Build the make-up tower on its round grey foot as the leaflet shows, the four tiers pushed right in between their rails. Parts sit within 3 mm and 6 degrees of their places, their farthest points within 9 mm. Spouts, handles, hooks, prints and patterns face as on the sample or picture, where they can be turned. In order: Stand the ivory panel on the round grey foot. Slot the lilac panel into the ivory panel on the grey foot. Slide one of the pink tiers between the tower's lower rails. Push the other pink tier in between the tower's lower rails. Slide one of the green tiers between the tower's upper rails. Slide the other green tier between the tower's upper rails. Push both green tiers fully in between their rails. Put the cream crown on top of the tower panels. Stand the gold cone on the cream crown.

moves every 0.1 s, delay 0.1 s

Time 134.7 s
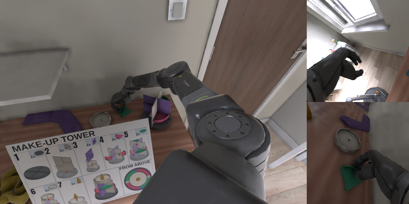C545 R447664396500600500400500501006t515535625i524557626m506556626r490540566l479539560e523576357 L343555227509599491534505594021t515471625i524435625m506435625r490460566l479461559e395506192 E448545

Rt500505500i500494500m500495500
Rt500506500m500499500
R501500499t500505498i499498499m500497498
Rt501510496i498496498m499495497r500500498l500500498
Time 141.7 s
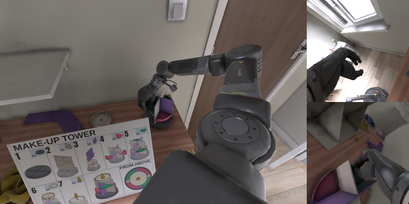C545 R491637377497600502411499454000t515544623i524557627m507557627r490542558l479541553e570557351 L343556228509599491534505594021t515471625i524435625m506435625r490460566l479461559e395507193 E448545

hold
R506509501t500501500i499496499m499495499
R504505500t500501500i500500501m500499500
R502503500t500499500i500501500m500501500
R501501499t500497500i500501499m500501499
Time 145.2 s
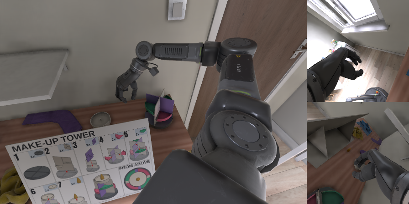C545 R471611367500600500411500454021t515529625i524565626m506565626r490540566l479539560e563553353 L343555228509599491534505594021t515471625i524435625m506435625r490460566l479461559e395506192 E448545

B500500481
B500500469
B500500459
B500500449
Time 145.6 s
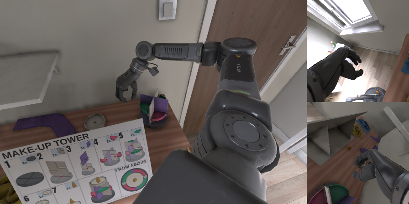C545 R471611367500600500411500454021t515529625i524565626m506565626r490540566l479539560e563553354 L343555228509599491534505594021t515471625i524435625m506435625r490460566l479461559e395507192 E448545

B500500442
B500500434
B500500429
B500500423
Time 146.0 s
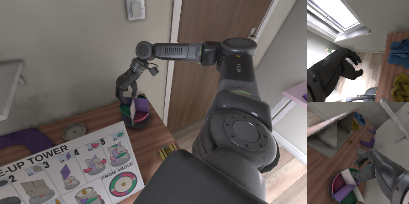C545 R471611367500600500411500454021t515529625i524565626m506565626r490540566l479539560e563553353 L343555227509599491534505594021t515471625i524435625m506435625r490460566l479461559e395506192 E448545

B500500422
B500500421
B500500423
B500500425
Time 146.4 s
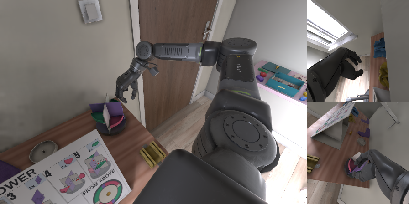C545 R471611367500600500411500454021t515529625i524565626m506565626r490540566l479539560e563553353 L343555228509599491534505594021t515471625i524435625m506435625r490460566l479461559e395507192 E448545

B500500431
B500500437
B500500444
B500500453
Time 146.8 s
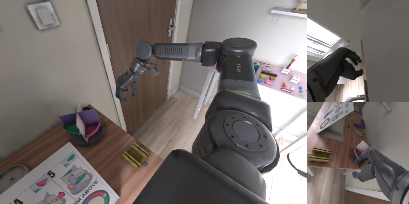C545 R471611367500600500411500454021t515529625i524565626m506565626r490540566l479539560e560553355 L343555227509599491534506594021t515471625i524435625m506435625r490460566l479461559e395507190 E448545

B500500463
B500500474
B500500485
hold
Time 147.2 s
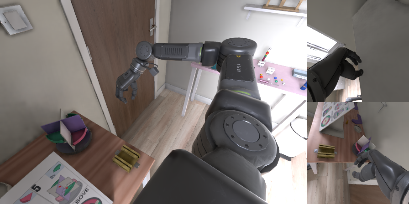C545 R471611367500600500411500454021t515529625i524565626m506565626r490540566l479539560e562553354 L343555227509599491534506594021t515471625i524435625m506435625r490460566l479461559e395507192 E448545

hold
hold
hold
hold
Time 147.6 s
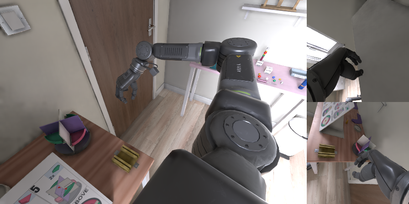C545 R471611367500600500411500454021t515529625i524565626m506565626r490540566l479539560e563553353 L343555227509599491534505594021t515471625i524435625m506435625r490460566l479461559e395506192 E448545

R495502500500501500500t500506500i500494500m500495500 L504501505501501500500t500495500i500505500m500505500
R487505501499502500500t500507500m500494500 L507503512t500494500
R474511503497503501500t500507499i500493499m500494499 L513507525502503501500i500506500m500505500
R463516505496505501500t500507499i500493499m500494499 L518511536504505501500t500495500i500506500m500505500
R455521506496506501500m500495500 L523513545505506501500t500495500i500506500m500505500e503499523
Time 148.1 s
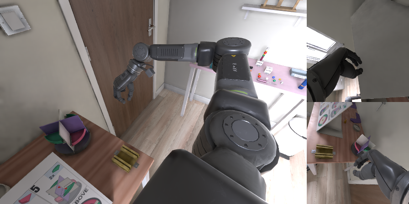C545 R464614368500600498410498457007t516536625i524558625m506558625r490540566l479539560e554554357 L347557235508599493537504593010t515466625i524441626m506440625r490460566l479461559e394507197 E448545

R452522507496506501500t499504500i500496500m500495500 L524514548505506501500t500495500i499506500m500505500
R452523507495506501500t499503500i500496500m500495500 L525514548505505501500t500495500i499506500m500505500
R451523507495507502500i500498500m500498500e451514505 L525514548505506501500t500498499i500502499m500501499
R451523506496507502500t501504499i499498500m500498499r500500499l500500499e449514502 L525514548505506501500t500493498i499505498m500504498r500500499l500500499
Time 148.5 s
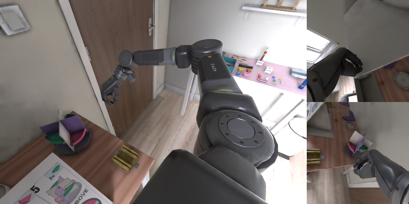C545 R448623370499600492407496464000t515540624i524553625m506552625r490540566l479539560e540557359 L355562251506600498543499590000t516460625i524447626m506446626r490460566l479461559e396507204 E448545

R452522506496507501500t501506498i499498499m500497498r500500497l500500497 L524515546505506501500t500489496i499507497m500506497r500500497l500500497
R451521506496507501500 L523517545505505501500t501492498i500502499m500504499l501500497
R451522506496506501500t500503499m500498499r500500497l501500497 L522522543506506500500t501495499m500501501r500500497e507510530
R454522505496506502500t500503499r500501498l500501498 L519526538506506500500m500501500r500500497l500499498
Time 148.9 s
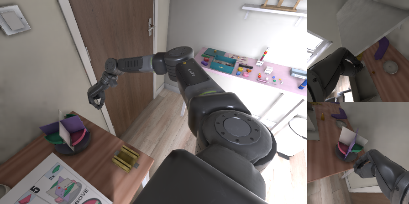C545 R426633373496599484404492474000t515542624i524552625m506551625r490540563l479539557e514566357 L365570273505600504551494586000t514459624i523452625m506449624r490460563l479461557e399511219 E448545

R458522502496506502500 L518530534505506500500t501495499i500499500m500501500r500499498
R468519496r500501499 L516535531505506501500r500499500l500499500
R479515490499502500500 L515539528505506501500t501495499i500498500l500500501
R489510490500501500500 L514545525506506500500r500500502l500500502e494529516
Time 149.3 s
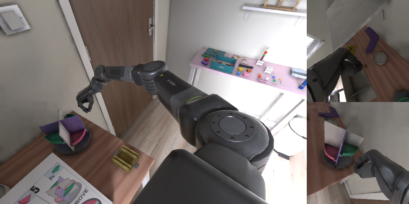C545 R412641373493598479403489480000t515542624i523551625m506551625r490541561l479540555e500573351 L371581286505599510557489582000t514459625i523452625m506449625r490459561l479460555e400515226 E448545

R495506492 L512547522506506500500t500496498
R499502495 L510550521505505500500i501499500e493538514
R500500497 L509551520505505500500e495539514
L509552520505506500500t501495499
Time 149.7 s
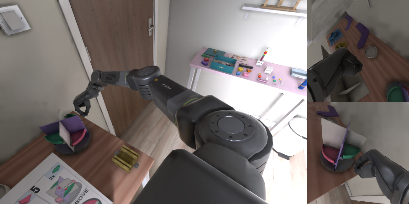C545 R409645370493598479402489481000t515542624i523551625m506551625r490541561l479540555e497576349 L376600297506599516563484576000t514459624i523451625m506449625r490459563l479460557e398527233 E448545

L509551520506506500500i500499500r500500499l500500499e500537513
Re497500499 L510550519506506500500e501541513
L510550519505505500500t500496499
L509550520505506500500r499500500l501500501
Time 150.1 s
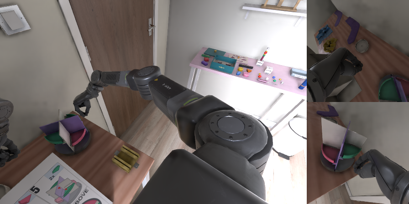C545 R409645370493598479402489481000t515542624i523551625m506551625r490541561l479540555e497575349 L380621305507597522569479569000t514459625i523452625m506449625r491459563l478460556e397543238 E448545

L509547520505505500500r499500501
L509538519504504500500r500500501
L508528517e515534513
L506517513e513528508
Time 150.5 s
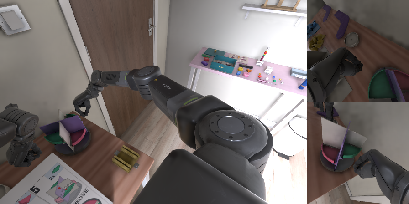C545 R409645370493598479402489481000t515542624i523551625m506551625r490541561l479540555e497575349 L383639314510596527573475563000t514459625i523452625m506449625r490459563l479460557e402557244 E448545

L503509507501500500500e509519506
L501502503e505508503
hold
hold
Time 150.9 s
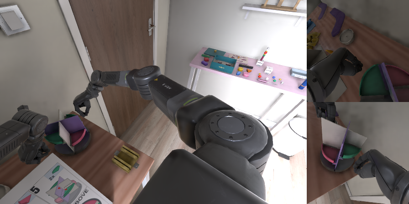C545 R409645370493598479402489481000t515542624i523551625m506551625r490541561l479540555e497575349 L385645318510595528574474562000t514459625i523452625m506449625r490459563l479460557e405565246 E448545

L500499498
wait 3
R501498498
hold
hold
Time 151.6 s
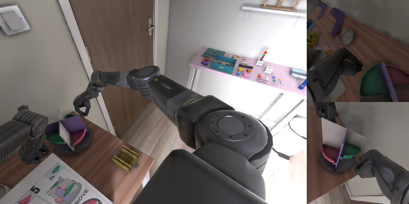C545 R409645370493598479402489481000t515542624i523551625m506551625r490541561l479540555e497575349 L385645318510595528574474562000t514459625i523452625m506449625r490459563l479460557e405565246 E448545

hold
R501498498
hold
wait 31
R498498493 L501498502
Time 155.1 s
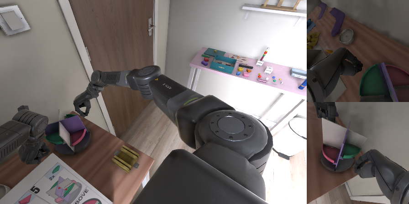C545 R409645370493598479402489481000t515542624i523551625m506551625r490541561l479540555e497575349 L385645318510595528574474562000t514459625i523452625m506449625r490459563l479460557e405565246 E448545

R497498487 L502499506
R497499487 L503499507e510509508
R498499491 L503499506e509510507
R498498493 L503499505e508509505
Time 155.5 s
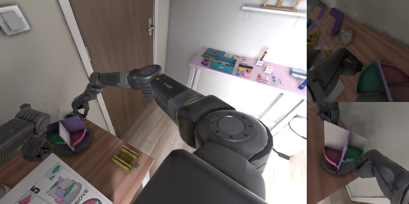C545 R408645367493598479402489481000t515542624i523551625m506551625r490541561l479540555e498575350 L385645321510595528574474562000t514459625i523452625m506449625r490459563l479460557e407567248 E448545

R498498493 L503499505e509507507
R499498493i500499500 L503498505e509507506
R499499492 L503498505e509506506
R498499492500500500500 L503499505e510506506
